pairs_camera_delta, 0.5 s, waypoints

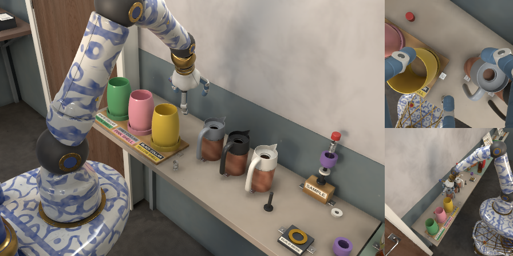R -13 -102 1273, 6 53 85, 76 52 -38, 94, tips 0 -55 147, 47 28 147, -48 27 147. Base. Camera 853, 5 -82 -57

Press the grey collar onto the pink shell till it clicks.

position x=+88 y=+67 z=+0 rotation rx=-14.8 ry=+4.1 rz=+2.5 grip=+1 thumb thumb_x=+0 thumb_y=+0 thumb_z=+0 index index_x=+0 index_y=+0 index_z=+0 middle middle_x=+0 middle_y=+0 middle_z=+0
